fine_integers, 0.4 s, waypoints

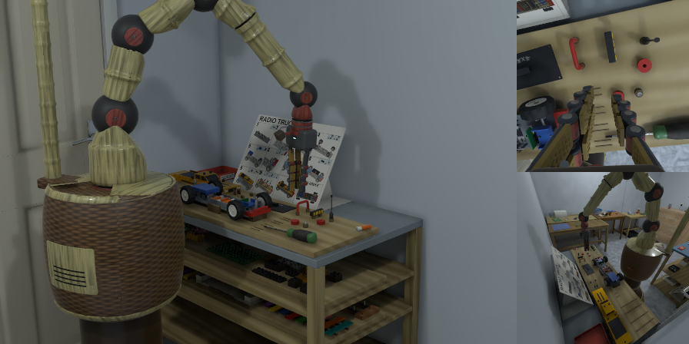R 404 -390 135, 3 7 -100, -45 -89 -8, 22. Camera -1469 -1260 697, 85 46 -25, 47 -88 -1
40419,-39048,13478,-29838,7050,-157,2235

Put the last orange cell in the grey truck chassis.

40477,-54244,13123,-30036,8502,16,2235
